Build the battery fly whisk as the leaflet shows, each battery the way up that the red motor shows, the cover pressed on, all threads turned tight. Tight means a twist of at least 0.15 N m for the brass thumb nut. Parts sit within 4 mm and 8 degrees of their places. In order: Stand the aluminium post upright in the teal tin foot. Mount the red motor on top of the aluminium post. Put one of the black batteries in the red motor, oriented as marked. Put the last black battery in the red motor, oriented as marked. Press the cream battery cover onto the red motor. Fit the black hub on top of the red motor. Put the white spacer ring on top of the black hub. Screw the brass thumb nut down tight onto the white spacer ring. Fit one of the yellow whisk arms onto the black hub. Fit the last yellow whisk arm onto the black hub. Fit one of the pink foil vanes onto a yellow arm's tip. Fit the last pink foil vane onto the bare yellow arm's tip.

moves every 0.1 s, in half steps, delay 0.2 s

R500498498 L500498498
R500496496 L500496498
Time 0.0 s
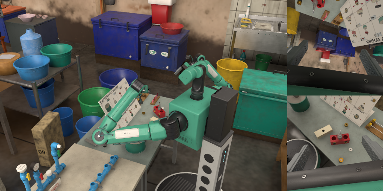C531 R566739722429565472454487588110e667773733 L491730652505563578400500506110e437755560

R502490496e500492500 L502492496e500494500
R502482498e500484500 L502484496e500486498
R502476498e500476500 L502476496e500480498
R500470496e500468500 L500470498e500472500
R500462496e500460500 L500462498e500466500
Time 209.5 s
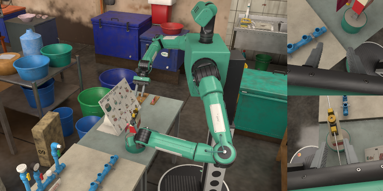C531 R489731642481574435404500528034e531679764 L484747540473571565592500538050e587707473

R528502612
R528504610502502500500
R526512610502502500500
R526520610
R526530606500502500500
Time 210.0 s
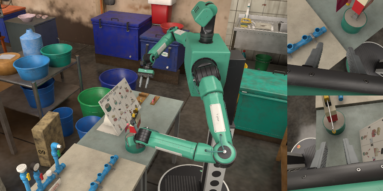C531 R497731672480574436405501531034e561667779 L484747540473571565592500538050e587707473

R524540604502502500506
R524550598502502500500
R524558594500502500500
R522568588500502500500
R520574584502502500500
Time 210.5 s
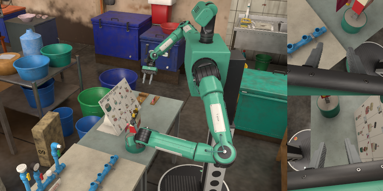C531 R503740701478575437406500533040e583658783 L484747540473571565592500538050e586707473

R520580580502502500500
R520582576502502500506
R520584572502502500500
R520584572500504500500
R520584572
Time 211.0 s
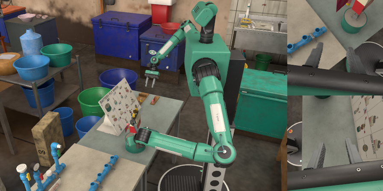C531 R509760723477575438406501535046e585657783 L484747540473571565592500538050e586707473

R520586572502502500500e468534496
R518586572502502500500e464536494
R516582572502504502500
R520580568
R520574562502502500500
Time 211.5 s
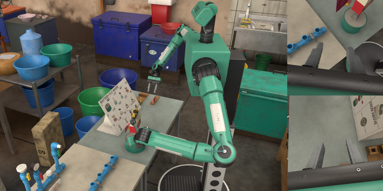C531 R513784743476575438407501538046e577666782 L484747540473571565592500538050e586707473

R514558548
R508536530
R506516514
hold
hold
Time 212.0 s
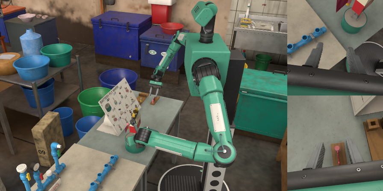C531 R517801758474575439408500539046e572677779 L484747540473571565592500538050e586707473

hold
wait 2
R500500498
hold
hold
R502498498
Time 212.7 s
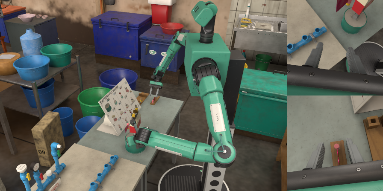C531 R517802758474576440408500539046e571678779 L484747540473571565592500538050e586707473

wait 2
R502504498500502500495
R502512496500500500488
R500522494
R498530492
R498534490
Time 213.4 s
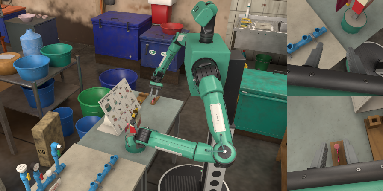C531 R517804758475576440408500539034e571679779 L484747540473571565592500538050e586707473

R500532490e482528488
R500524494e484520490
R498514496
R500506496
hold
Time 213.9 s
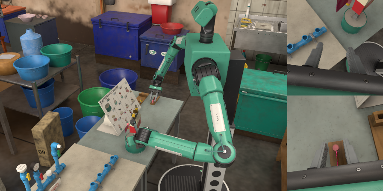C531 R516812756475575440408500539034e567686776 L484747540473571565592500538050e586707473

R502498500
R502498500500500500478
hold
hold
hold
hold
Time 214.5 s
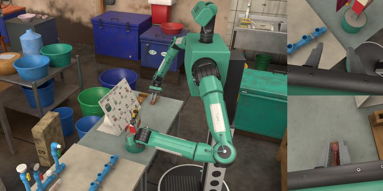C531 R516812756475575439408500539014e567687775 L484747540473571565592500538050e586707473

hold
R502488500
R502472500
R502450498
R500432496
R498418484
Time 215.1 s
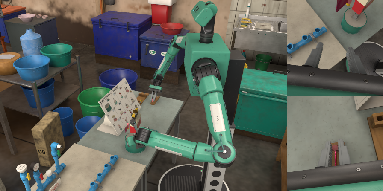C531 R516809756475576440408500539014e568685776 L484747540473571565592500538050e586707473

R496412468500498502500
R492408450500496502500
R490408436498496500500
R490410430498496500500
R490410428498494500500
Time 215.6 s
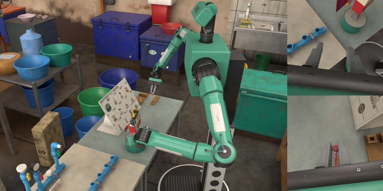C531 R515787747475576440407500538014e576668781 L484747540473571565592500538050e586707473

R490412424498494502500
R490418422498496502500
R490424416498496500500
R488428412498494500500
R486434406
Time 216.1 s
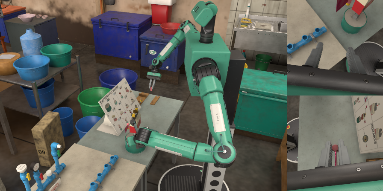C531 R512766729477575438406499534014e585658783 L484747540473571565592500538050e586707473

R486440404498496500500
R486446400498496500500
R486452396498496500500
R484458394498496500500
R486462394498496500500e434530492
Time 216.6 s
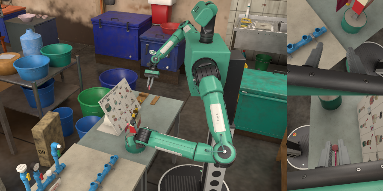C531 R507748701480574436405500530014e583658783 L484747540473571565592500538050e586707473

R486464392500496502500
R484464392500496502500
R486468396498496500500
R488470406498496500500
R492476428
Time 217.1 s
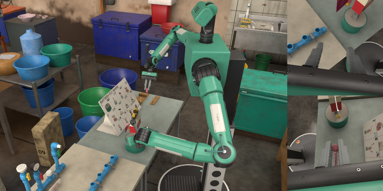C531 R502739673482574435403499526014e565666780 L484747540473571565592500538050e586707473

R496484454
R500492478
hold
hold
hold
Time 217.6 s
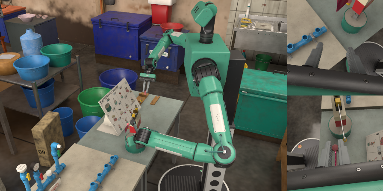C531 R500735659483574434403499525014e550673775 L484748540473571565592500538050e587707473

hold
R502498500
R498498496
R490500490
R478502484
R468504478500500498500
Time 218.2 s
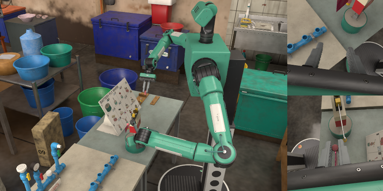C531 R500734659483573434403499525014e550673775 L484747540473571565592500538050e587707473

R468506478e460508482
R480510484
R492508494
R500504500
hold
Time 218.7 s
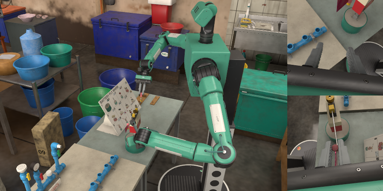C531 R492736654484574434403500524014e541676771 L484748540473571565592500538050e586707473

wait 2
R502500500
hold
R504502500
R504506500
R502510500
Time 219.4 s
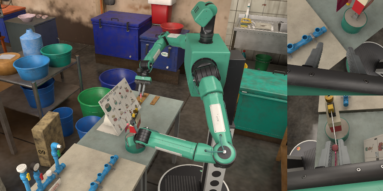C531 R492737654484574434403500525014e541676770 L484748540473571565592500538050e587707473

R502510500
R502510500
R502510500
R502510500
R502510498
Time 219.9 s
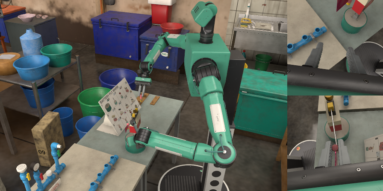C531 R492740653484574434403500525014e541677770 L484748540473571565592500538050e587707473

R502510498
R502510498
R502510498
R502510500
R502506500
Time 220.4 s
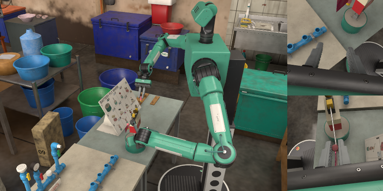C531 R492743653484574434403500524014e540679769 L484747540473571565592500538050e587707473

hold
hold
R502498500500496500500
R502498500500492500500
R502498500500490500500
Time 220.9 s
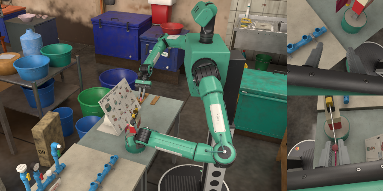C531 R492744653483574434403500524014e540680769 L484747540473571565592500538050e587707473

R502500500500488500500
hold
R504498500
R504498500
hold
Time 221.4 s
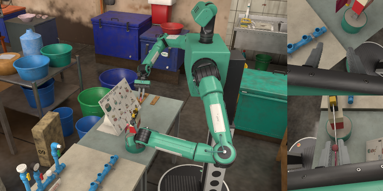C531 R492744653489574433401500516014e539679768 L484747540473571565592500538050e587707473

R502498500500500500514
hold
hold
R502500500
hold
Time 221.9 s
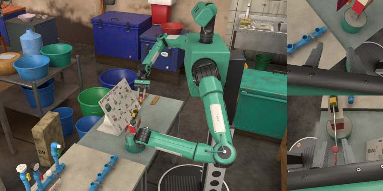C531 R492744653489574433401500516028e539679768 L484747540473571565592500538050e587707473

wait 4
R504500502
hold
hold
R502498502
hold
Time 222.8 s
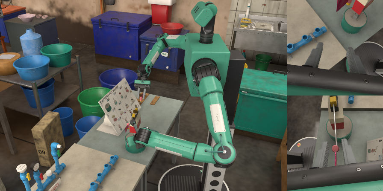C531 R492745653489574433401500516028e539679768 L484747540473571565592500538050e587707473

R502496502
R502488506
R504478514
R506462528e522470520
R510448542e536462526
R514446562e558458534
R520452578e576454538
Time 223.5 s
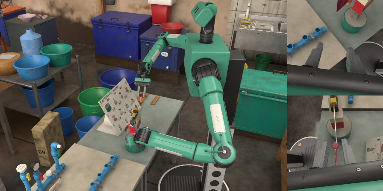C531 R493740656489574433401500517028e542676771 L484748540473571565592500538050e587707473

R524462594
R528472602
R528478602
R526478594
R520484572
